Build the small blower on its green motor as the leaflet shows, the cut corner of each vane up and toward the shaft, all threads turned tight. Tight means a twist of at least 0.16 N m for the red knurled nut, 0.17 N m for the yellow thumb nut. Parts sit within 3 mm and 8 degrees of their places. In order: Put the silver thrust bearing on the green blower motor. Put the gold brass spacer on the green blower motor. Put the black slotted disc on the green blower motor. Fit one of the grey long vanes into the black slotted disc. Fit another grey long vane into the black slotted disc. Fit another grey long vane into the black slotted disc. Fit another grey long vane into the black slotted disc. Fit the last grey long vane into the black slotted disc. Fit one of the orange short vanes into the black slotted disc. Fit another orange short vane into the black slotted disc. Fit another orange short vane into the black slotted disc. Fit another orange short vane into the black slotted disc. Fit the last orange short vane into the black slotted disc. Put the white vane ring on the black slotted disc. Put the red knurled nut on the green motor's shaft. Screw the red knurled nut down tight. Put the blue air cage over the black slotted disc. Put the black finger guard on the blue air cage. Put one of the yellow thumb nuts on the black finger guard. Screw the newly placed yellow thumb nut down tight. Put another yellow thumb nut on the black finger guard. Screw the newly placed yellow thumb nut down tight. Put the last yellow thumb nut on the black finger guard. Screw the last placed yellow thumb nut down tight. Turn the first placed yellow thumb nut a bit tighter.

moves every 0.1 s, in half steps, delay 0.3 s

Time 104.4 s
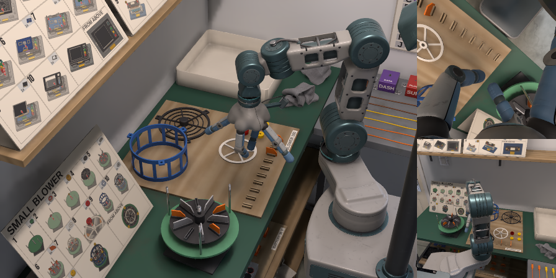C541 R522805588500600499454499411013t500484658i624500638m500516657r376500638e592722587

R546538610500488496500
R543548605499494494500
R537562594501498493500
R528578571502500495500
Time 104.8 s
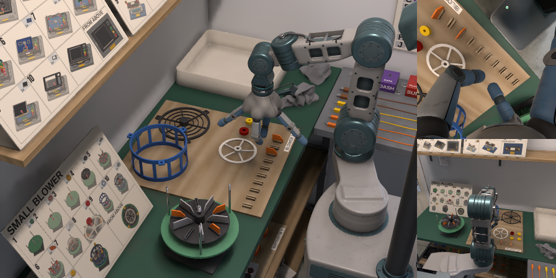C541 R532813612502600498465499406013t500484658i624500638m500516657r376500638e593722588

R518586545503502496500
R507572521
R501548506
R500524500
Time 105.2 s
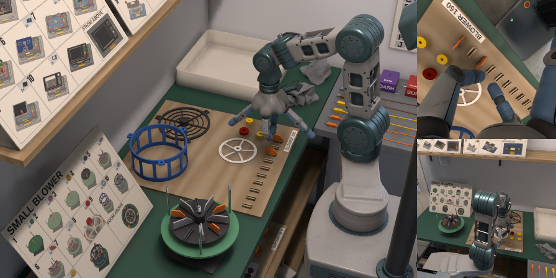C541 R539829627506600496465499406013t500484658i624500638m500516657r376500638e584724596

hold
R497500499
R497500499500500500500
hold
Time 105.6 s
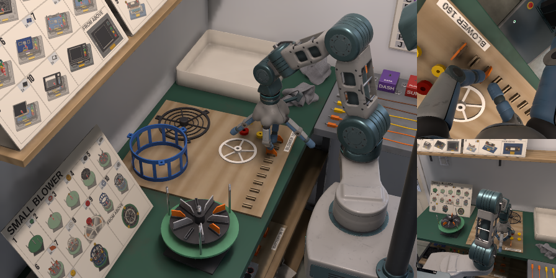C541 R539835628507600497465500406013t500484658i624500638m500516657r376500638e581725598

hold
R500510500502500499500
R500522500503500498500
R498528501504500500500
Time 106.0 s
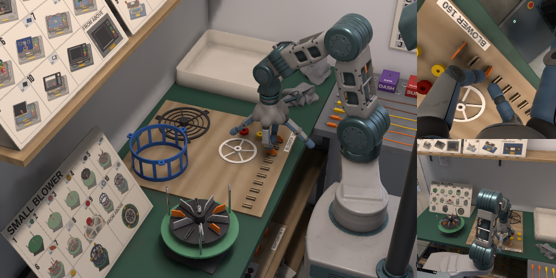C541 R539835628507600497465500406013t500484658i624500638m500516657r376500638e581725598

R497526499504500500500
R499516498
Rt500506499m500496500
hold
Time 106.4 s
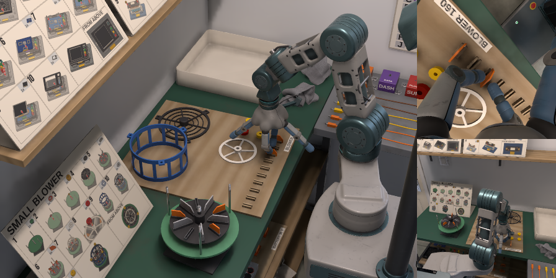C541 R539840628507600500465502406013t500484658i624500638m500516657r376500638e577726599

Rt500505500m500495500
Rt500504500m500495500
Rt500504500m500495500
Rt500501500m500497500
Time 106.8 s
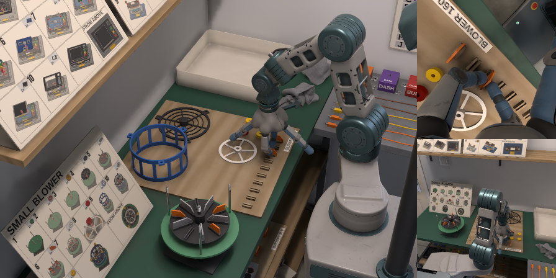C541 R539841628507600500465503406004t500489657i624500638m500512657r376500638e577726599

Rt500502498i498500502m500496497r501500501
Ri495500505r503500503
R500498500t500505498i494500505m500495497r504500504
R499482498t500504499i497500503m500495498
